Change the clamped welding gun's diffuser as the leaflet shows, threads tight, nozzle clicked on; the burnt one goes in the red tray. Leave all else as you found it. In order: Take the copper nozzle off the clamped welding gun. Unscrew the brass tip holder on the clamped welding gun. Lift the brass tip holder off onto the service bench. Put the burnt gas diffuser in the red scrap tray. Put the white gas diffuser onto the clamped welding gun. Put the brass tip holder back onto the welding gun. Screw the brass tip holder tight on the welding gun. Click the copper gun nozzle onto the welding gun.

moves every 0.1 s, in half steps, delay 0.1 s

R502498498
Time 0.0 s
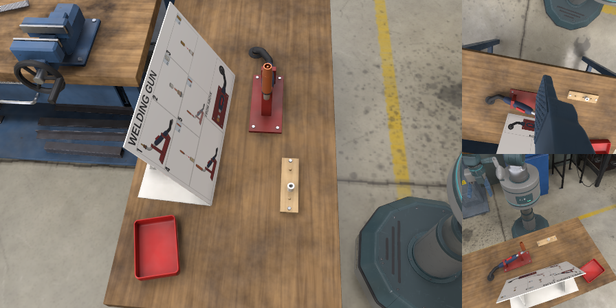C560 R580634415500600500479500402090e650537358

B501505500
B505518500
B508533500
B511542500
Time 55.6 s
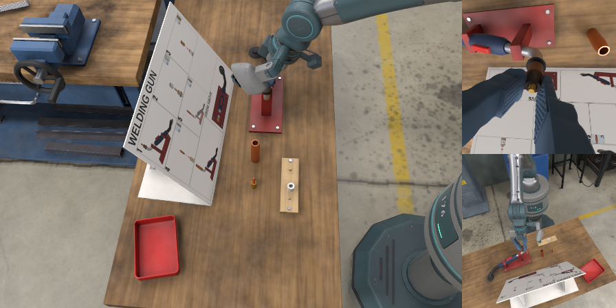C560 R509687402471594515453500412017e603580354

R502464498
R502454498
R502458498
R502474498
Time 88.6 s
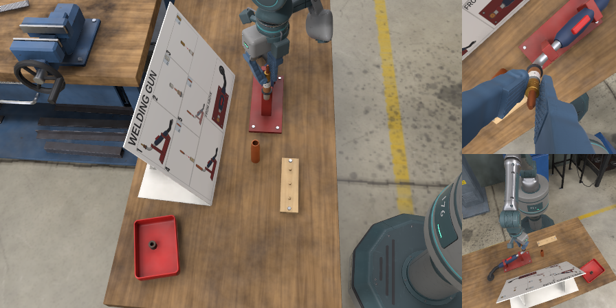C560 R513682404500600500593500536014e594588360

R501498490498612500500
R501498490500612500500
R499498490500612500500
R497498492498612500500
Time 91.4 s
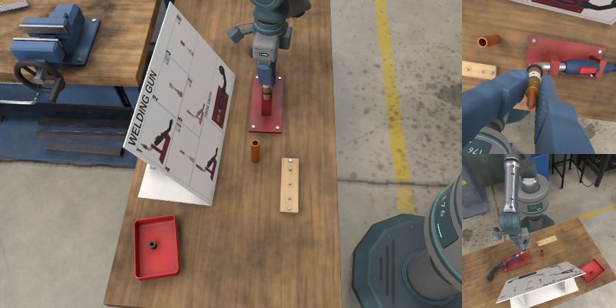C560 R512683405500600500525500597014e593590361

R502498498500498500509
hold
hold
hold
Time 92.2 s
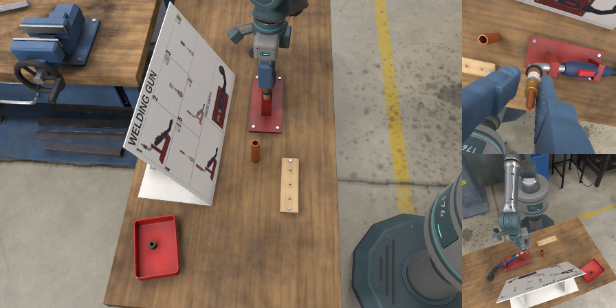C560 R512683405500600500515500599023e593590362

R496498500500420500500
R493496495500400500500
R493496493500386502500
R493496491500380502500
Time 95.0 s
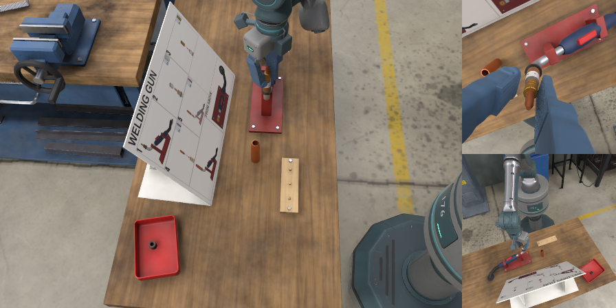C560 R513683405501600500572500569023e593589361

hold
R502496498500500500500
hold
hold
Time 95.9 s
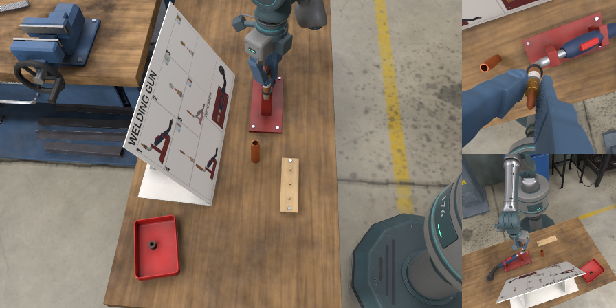C560 R513683405500600500567500574015e593589361

R502498496500528500500
R505498495500554500500
R505498493500582500500
R505498493500602500500
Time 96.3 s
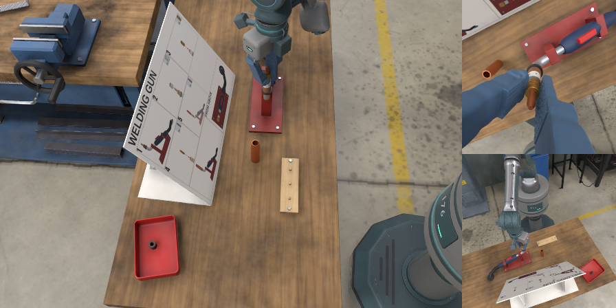C560 R513683404500600500581500559014e593589361

R503498490500610500500
R503498490500612500500
R501498490500612500500
R499498490500612500500
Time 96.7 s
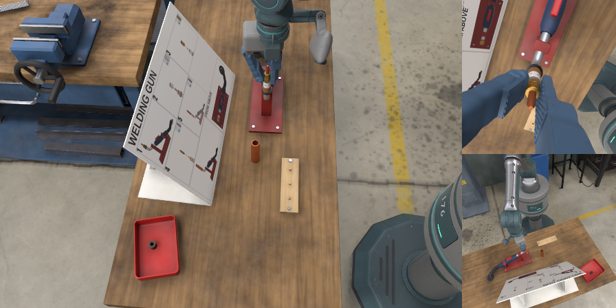C560 R513683403500600500599500486014e594588360

R499498492500612500500
R497498492498612500500
R497498494498612500500
R495498493500612500500
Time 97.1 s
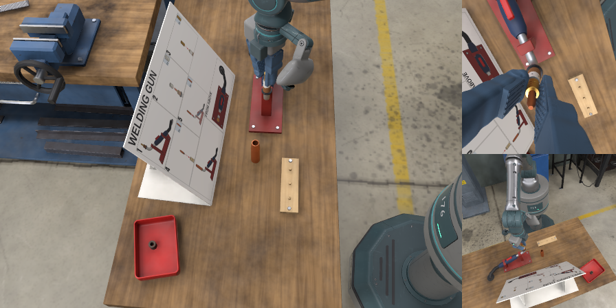C560 R513683402500600500557500418014e594588360

R495498495500612500500
R494498497500610500500
R494498497500610500500
R496498500500612500500
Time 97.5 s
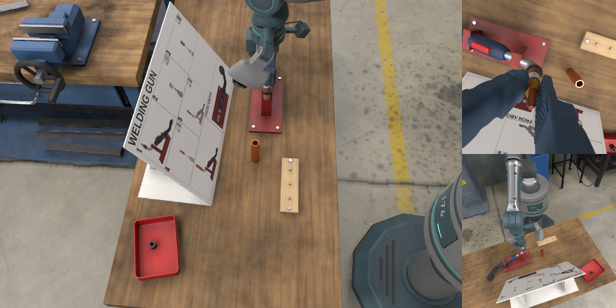C560 R511683401501600500488500401014e592589360

R496498502502612500500
R496498502502612500500
R498498502502612500500
R500498504500612500500
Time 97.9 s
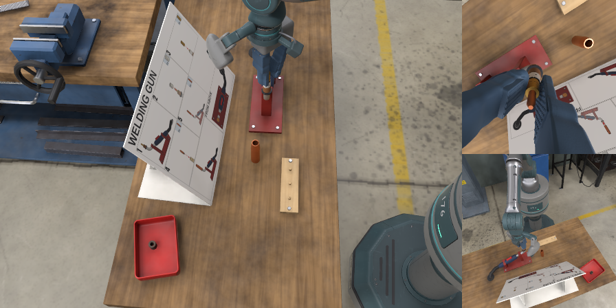C560 R510683402501600500414500449014e591590360

R500498504502612500500
R502498504502612500500
R503498504502610500500
R504498502500610500500
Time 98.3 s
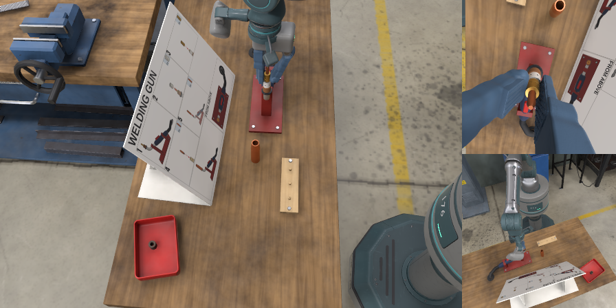C560 R510683404500600500404500529014e591591361

R506498503500612500500
R506498501500612498500
R508498501500612498500
R508498499500608500500
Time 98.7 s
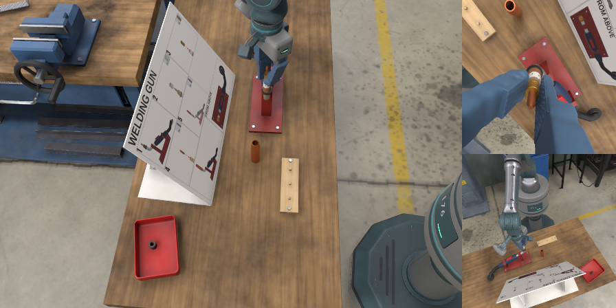C560 R511683405500600500456500590014e592590362

R506498499500590500500
R506498497500566498500
R504498497500534498500
R502498498500512500500
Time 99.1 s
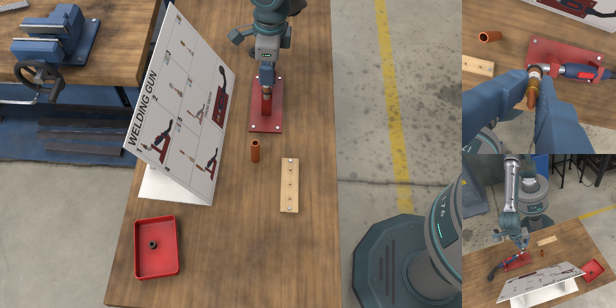C560 R512683405500600500520500598014e593590361

hold
hold
R500498498500498500510
R500498498500498500509
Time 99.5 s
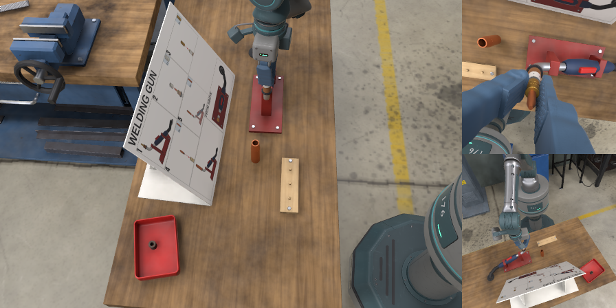C560 R512683405500600500525500597014e593590361

hold
hold
R502496498500496500500
R502496500500482500500
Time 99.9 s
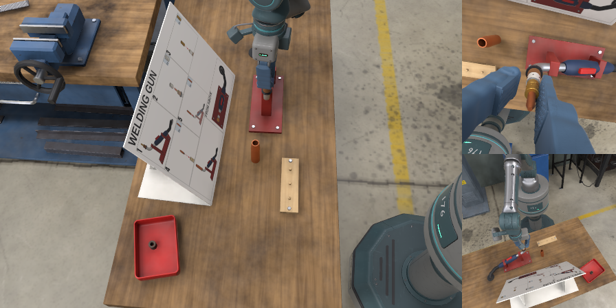C560 R512683405500600500524500597023e593590361

R500496502500462500500
R498498502500440500500
R496498500500420500500
R495498495500400502500
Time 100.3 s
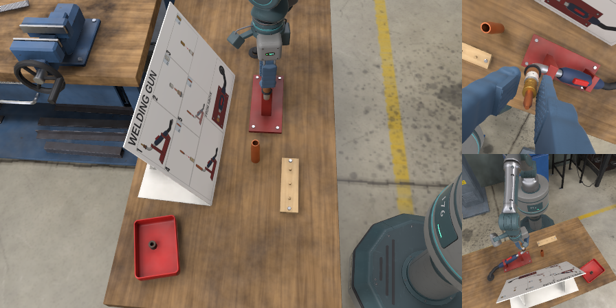C560 R511683406500600500491500600023e592590362

R493496493500386502500
R493496491500382502500
R493496489500380500500
R497498488500380502500
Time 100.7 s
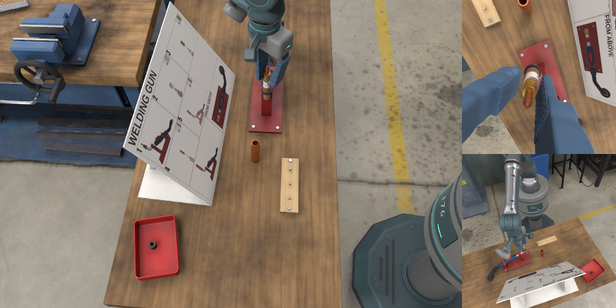C560 R510683405500600500421500561023e591591362

R499498488500380502500
R501496488500380502500
R504496486500380502500
R506498487500380502500
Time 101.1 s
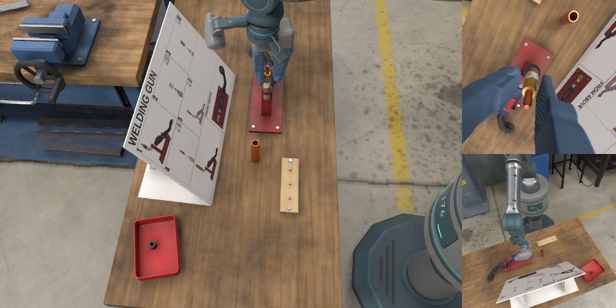C560 R509683403500600500403500477023e591591361

R507498489500380500500
R509498491500380500500
R511498493500380500500
R513496495500380502500
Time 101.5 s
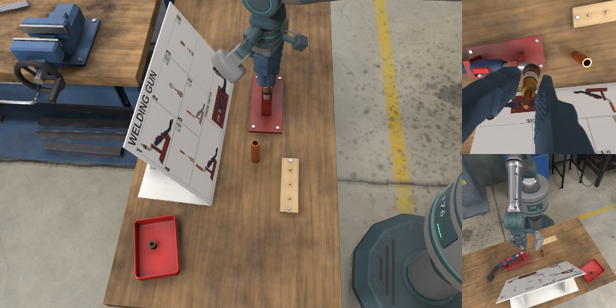C560 R510683401500600500456500410023e592590360

R512496497500382500500
R514496500500382500500
R512498501500380500500
R512498503500380500500
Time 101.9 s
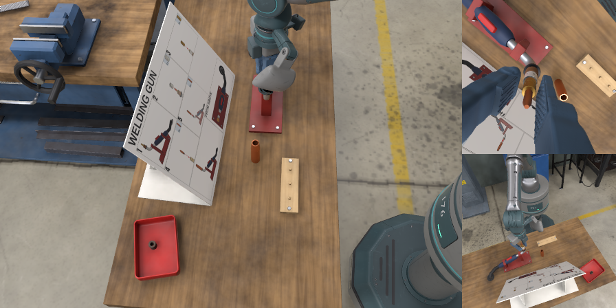C560 R512683401500600500531500405023e594588359

R509498505500380500500
R507498507500380500500
R505496509500380500500
R503496510500380500500
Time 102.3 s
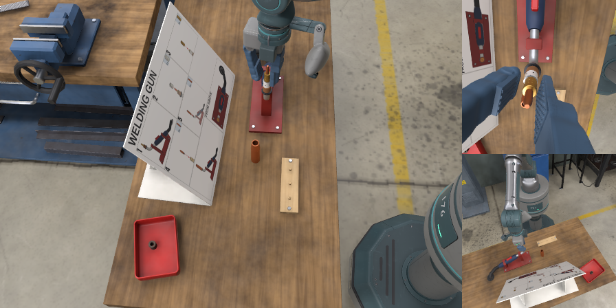C560 R514683402500600500597500474023e595588360

R501498510502384500500
R499498506502396500500
R498498502500412500500
R496496500500432500500
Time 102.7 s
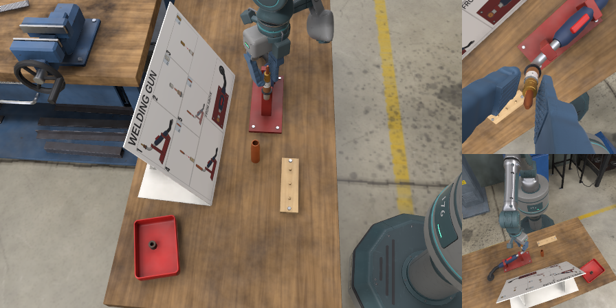C560 R514683404500600500586500552023e594588361

R496498500502454500500
R498496498502476502500
hold
R502496498500500500500
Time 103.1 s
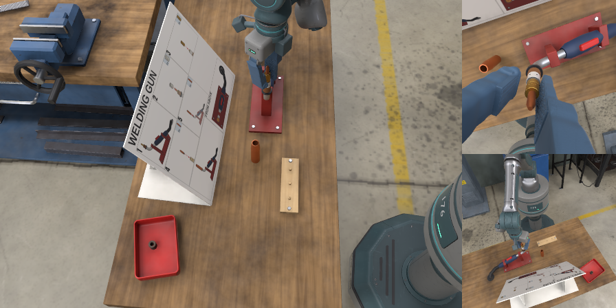C560 R513683405500600500567500574023e593589361

hold
hold
R500496496500500500488
hold
hold
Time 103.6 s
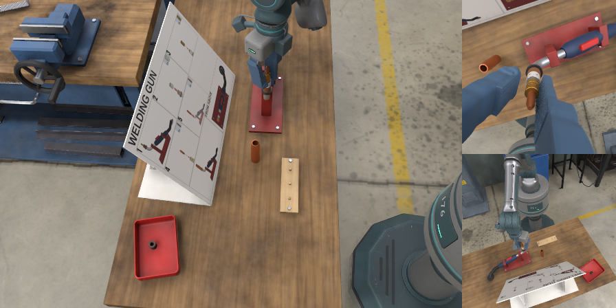C560 R513683405500600500567500574023e593589361

hold
hold
R502498498
R502498498500506502500
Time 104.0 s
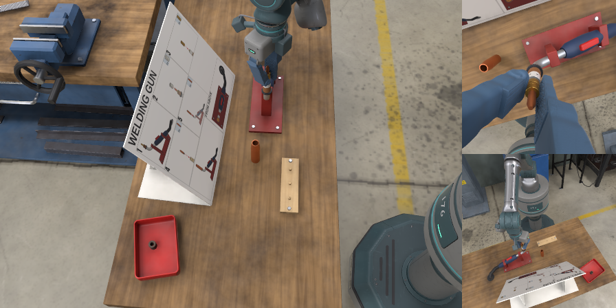C560 R513683405501600500567500574014e593589361

R502498496500528502500
R505498495500554500500
R505498493500582500500
R505498491500602500500
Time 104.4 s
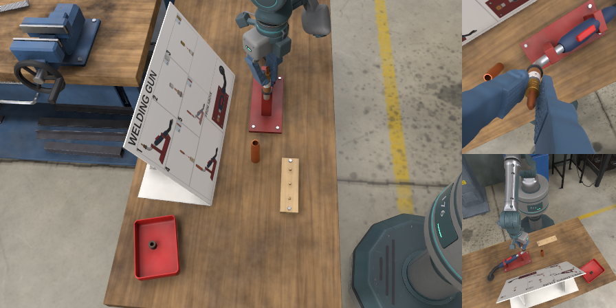C560 R513683404500600500585500553014e594589361

R503498490500612500500
R503498490498612500500
R501498490498612500500
R499498490500612500500
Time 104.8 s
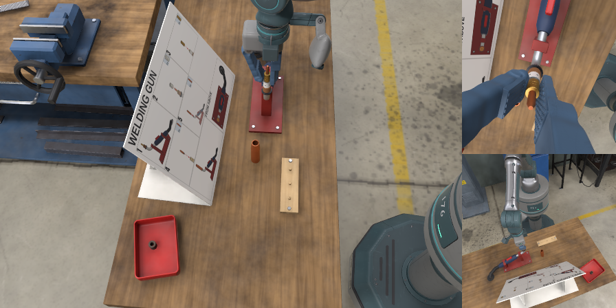C560 R513683403500600500599500486014e594588360

R499498492500612500500
R497498492498612500500
R497498494498612500500
R495498493500610500500
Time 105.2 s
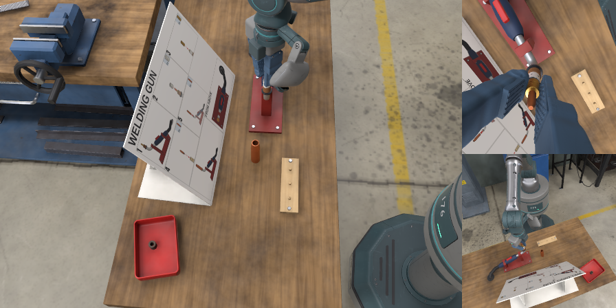C560 R513683402500600500548500412014e594588360

R495498495500610500500
R494498497500612500500
R494498497500612500500
R496498500500612502500
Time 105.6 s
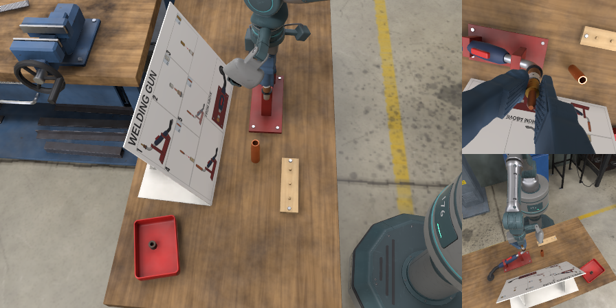C560 R511683402501600500468500405014e592589360

R496498502502612502500
R496498502502612500500
R498498502500610500500
R500498504500610500500
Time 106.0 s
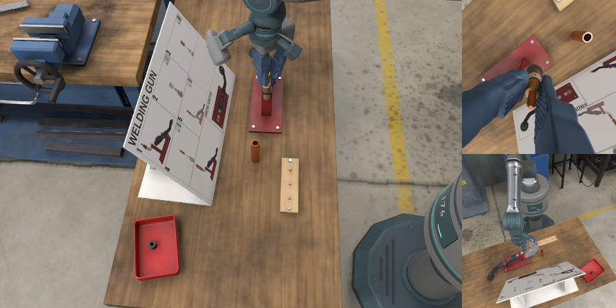C560 R510683403500600500409500459014e592590360

R500498504500612500500
R502498504502612500500
R503498504502612500500
R504498502500612498500
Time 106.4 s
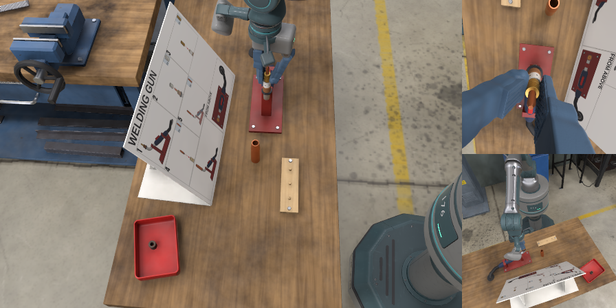C560 R510683404500600500404500528014e591591361

R506498503500612498500
R506498501500612500500
R508498501500612500500
R508498499500606498500
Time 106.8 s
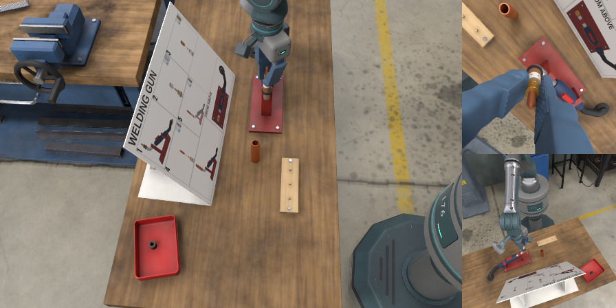C560 R511683405499600500465500594014e592590362

R506498499500588498500
R506498497500566498500
R504498497500536500500
R502498498500512500500
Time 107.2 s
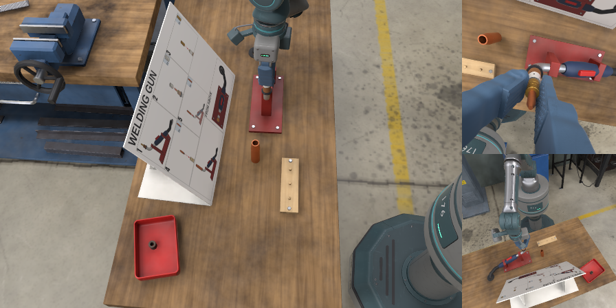C560 R512683405500600500523500597014e593590361

hold
hold
R502498498500500500509
hold
hold
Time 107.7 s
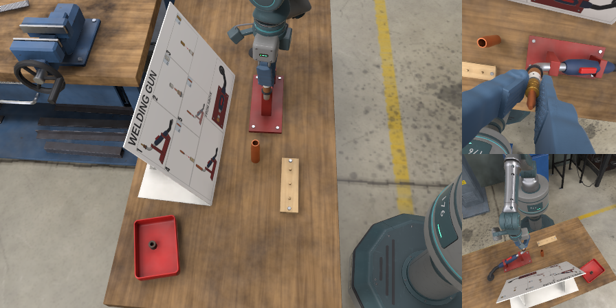C560 R512683405500600500525500597014e593590361

hold
R500496498500496500500
R500496500500480500500
R500498502500462500500
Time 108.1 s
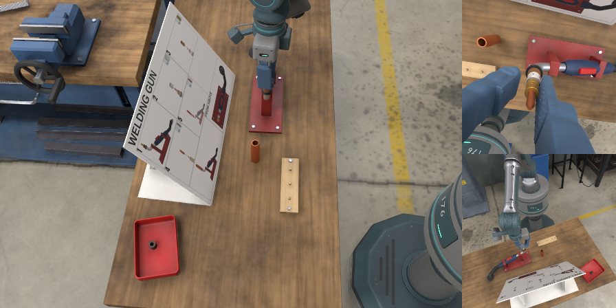C560 R512683405500600500522500597023e593590362

R498498502500440500500
R494496499500420500500
R493496495500402502500
R493498493500388502500
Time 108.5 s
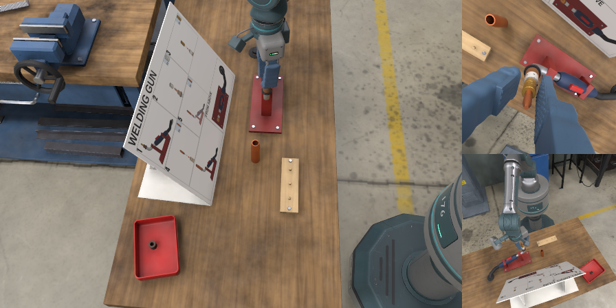C560 R511683406500600500474500597023e592591362

R495498491500382502500
R495496489502382500500
R497496488502382502500
R499496488500382502500
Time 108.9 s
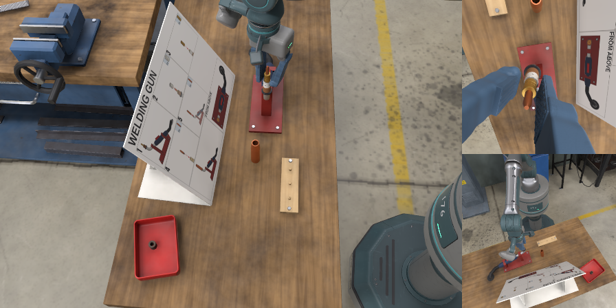C560 R509683404500600500410500543023e591591362

R501498488500382500500
R501498488500380500500
R506496487500380500500
R507496489498382502500
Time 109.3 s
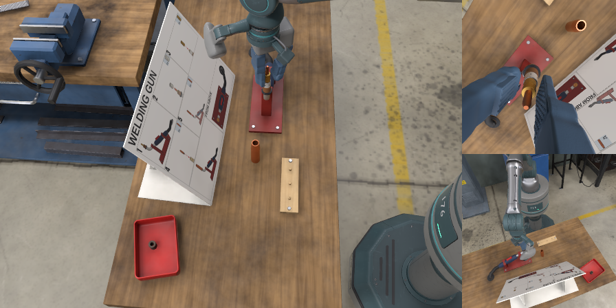C560 R509684402500600500409500458023e591591360

R509496491498382502500
R511498493500386500500
R511498495500398500500
R510498497500412500500
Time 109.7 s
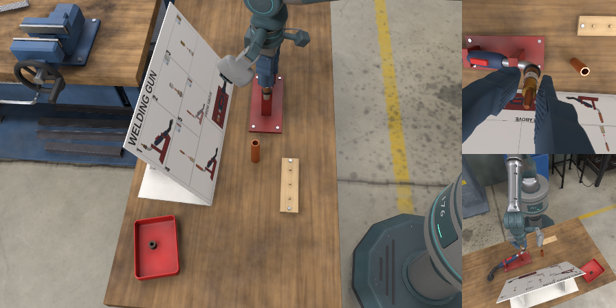C560 R511683401500600500471500404023e592589360

R508498501500434500500
R506496503500454500500
R504496500500476500500
R502498498
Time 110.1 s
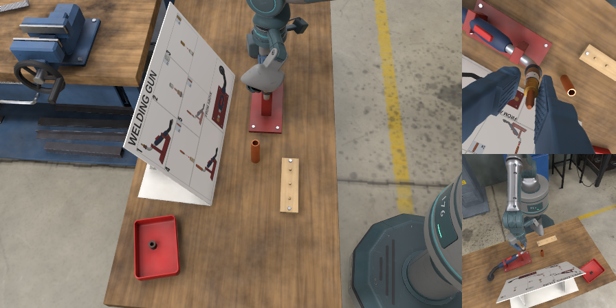C560 R512683401500600500515500401023e593589360

hold
hold
R502496498500500500477
hold
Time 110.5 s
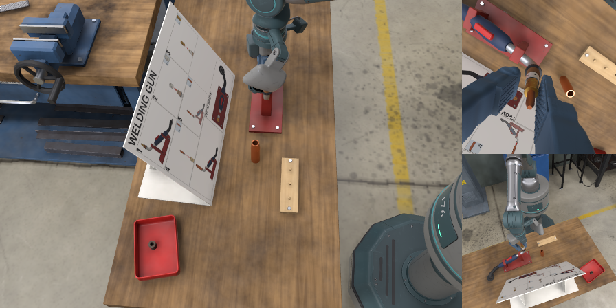C560 R512683401500600500516500401023e593589360

hold
hold
R502498496
hold
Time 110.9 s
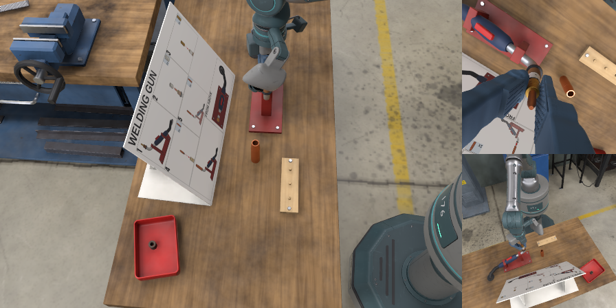C560 R512683402500600499516499401014e593589360

R502498496502506500500
R500498496502526500500
R498498496500552500500
R497498496500578500500
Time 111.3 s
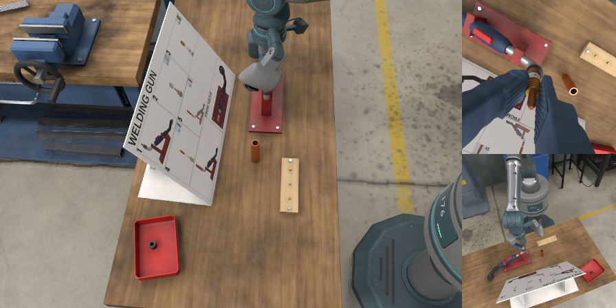C560 R512683402500600500508500400014e593589360

R496498498500596500500
R496498500500606498500
R496498500500608498500
R496498502502606500500
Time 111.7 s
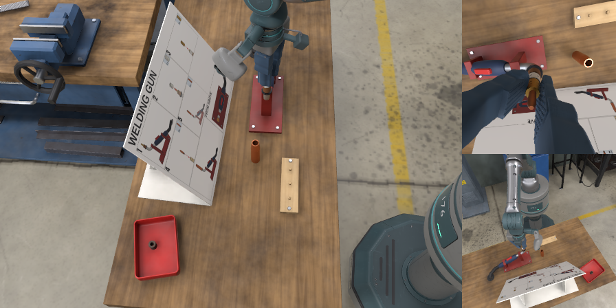C560 R511683402500600499438500421014e592590360

R498498502502604500500
R498498502502596500500
R500498502502584498500
R500498500500566498500
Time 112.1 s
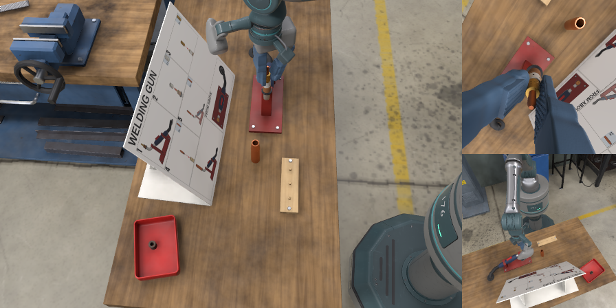C560 R510683403500600500402499482014e592590361

R500498500500550498500
R500498498500538500500
R500498498500532500500
R500498498500530498500
